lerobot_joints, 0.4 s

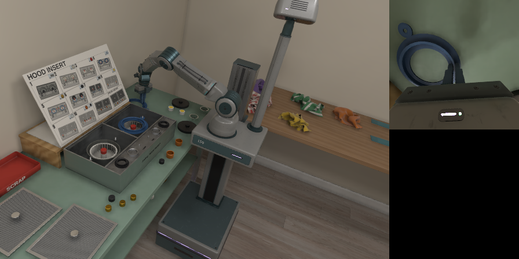R joints 87 65 -34 74 41 52 -24, -115 -601 856, 1 0 -100, -96 29 -1, 5. Torso joints 591. Base. Camera 1362 277 1834, -79 -26 -56, -41 90 16
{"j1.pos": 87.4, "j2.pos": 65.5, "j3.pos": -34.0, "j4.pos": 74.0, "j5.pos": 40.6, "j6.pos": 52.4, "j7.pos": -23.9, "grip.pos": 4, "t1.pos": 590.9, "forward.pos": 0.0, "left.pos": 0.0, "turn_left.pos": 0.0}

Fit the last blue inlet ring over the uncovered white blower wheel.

{"j1.pos": 87.1, "j2.pos": 62.3, "j3.pos": -34.7, "j4.pos": 74.6, "j5.pos": 39.0, "j6.pos": 55.2, "j7.pos": -24.2, "grip.pos": 0, "t1.pos": 591.1, "forward.pos": 0.0, "left.pos": -0.1, "turn_left.pos": 0.0}
